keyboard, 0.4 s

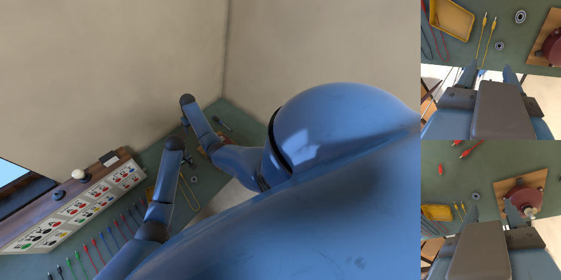R -111 747 583, 0 100 0, 77 0 64, 60. L -141 747 337, 0 100 0, 76 0 65, 60. Base. Camera 979, 0 83 56, 100 0 0

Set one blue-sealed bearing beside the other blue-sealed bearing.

B 15 -109 1.4
